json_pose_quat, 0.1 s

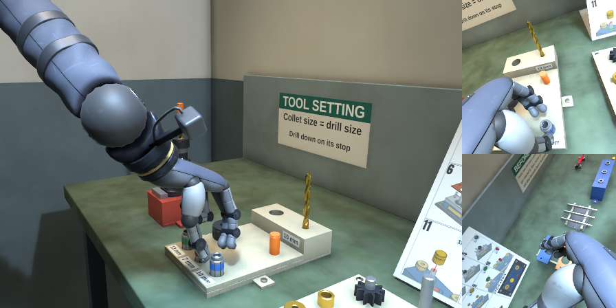R 470 -227 1219, 65 38 -66, 18 -92 -35, 96, tips 15 -12 123, 21 106 124, 4 106 125, -13 107 122, -28 104 102. L 433 276 919, 8 -24 -97, -95 -31 0, 32, tips 15 -23 124, 23 -69 126, 6 -70 126, -10 -40 66, -22 -39 59. Camera 172 -138 1169, 55 80 -24, 82 -57 1
{"right": {"position": [0.470, -0.227, 1.219], "rotation": [0.200, -0.911, -0.022, -0.360], "gripper": 0.096, "thumb": [0.015, -0.012, 0.123], "index": [0.021, 0.106, 0.124], "middle": [0.004, 0.106, 0.125], "ring": [-0.013, 0.107, 0.122], "little": [-0.028, 0.104, 0.102]}, "left": {"position": [0.433, 0.276, 0.919], "rotation": [0.075, 0.801, -0.584, 0.104], "gripper": 0.032, "thumb": [0.015, -0.023, 0.124], "index": [0.023, -0.069, 0.126], "middle": [0.006, -0.070, 0.126], "ring": [-0.010, -0.040, 0.066], "little": [-0.022, -0.039, 0.059]}}

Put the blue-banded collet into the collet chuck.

{"left": {"position": [0.433, 0.276, 0.906], "rotation": [0.075, 0.801, -0.585, 0.104], "gripper": 0.023, "thumb": [0.015, -0.026, 0.124], "index": [0.023, -0.062, 0.126], "middle": [0.006, -0.065, 0.126], "little": [-0.021, -0.039, 0.059]}}
